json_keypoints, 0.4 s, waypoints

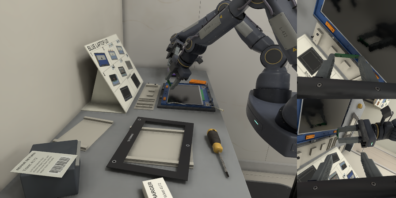R 531 -262 149, 6 95 -31, -45 30 84, 59. L 533 -110 72, 44 -34 -83, -44 73 -53, 49. Base. Camera 496 910 396, 13 -92 -37, -99 -14 1
{"right": {"points": [523.5, -376.4, 185.6, 549.1, -274.2, 115.9, 513.4, -250.5, 182.0]}, "left": {"points": [480.5, -69.5, 172.0, 518.5, -85.5, 54.2, 548.5, -135.4, 90.6]}, "base": [0.0, 0.0, 0.000]}

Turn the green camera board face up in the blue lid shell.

{"right": {"points": [524.8, -360.8, 181.7, 548.2, -255.9, 115.3, 511.9, -235.1, 182.1]}, "left": {"points": [489.9, -27.9, 174.6, 501.5, -96.3, 72.0, 551.1, -109.8, 104.6]}}
